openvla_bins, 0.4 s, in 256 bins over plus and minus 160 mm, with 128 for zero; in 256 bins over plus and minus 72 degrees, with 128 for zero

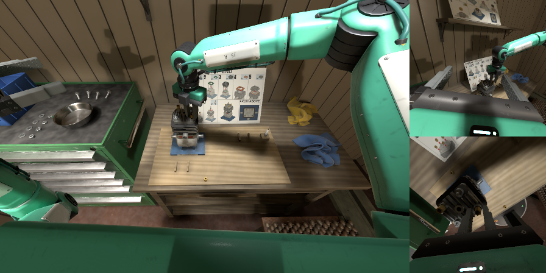R -51 -87 584, 0 63 77, 88 37 -30, 23. L -335 -129 313, 64 -54 54, 76 56 -33, 110. Base. Head 2 50. Camera 641, 0 -64 -77

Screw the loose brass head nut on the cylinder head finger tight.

128 128 129 128 73 62 53 128 128 128 128 128 128 255 128 128 128 128 128
